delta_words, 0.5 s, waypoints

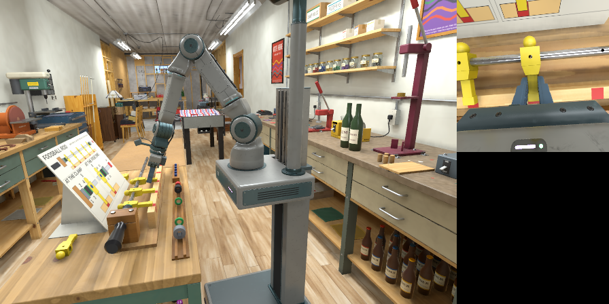R -352 384 1053, -33 94 -7, -20 0 98, 17. Base. Camera 457, -1 25 97, 100 3 0

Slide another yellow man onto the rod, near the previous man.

R near 2 tipaway 0 open 11 B500500500
